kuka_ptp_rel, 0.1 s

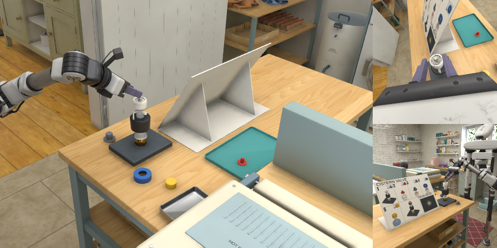R joints -31 74 63 135 134 96 -57, 686 -241 224, 71 -38 -59, -46 -89 0, 37. Torso joints 576. Base. Camera -331 -782 845, 79 29 -54, 36 -93 4

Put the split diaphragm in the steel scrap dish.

PTP_REL {A1 0.02, A2 -0.47, A3 0.87, A4 -0.80, A5 0.94, A6 -0.95, A7 0.43}
GRIP(33.8)
